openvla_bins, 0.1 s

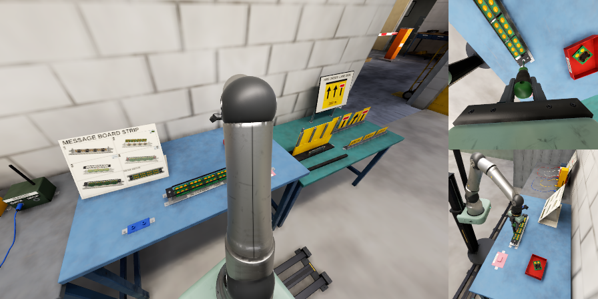R 47 -20 773, 6 76 64, 5 -64 76, 31. Base. Camera 714, 0 -75 -66

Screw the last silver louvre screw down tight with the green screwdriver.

128 124 125 127 125 126 65 128 128 128
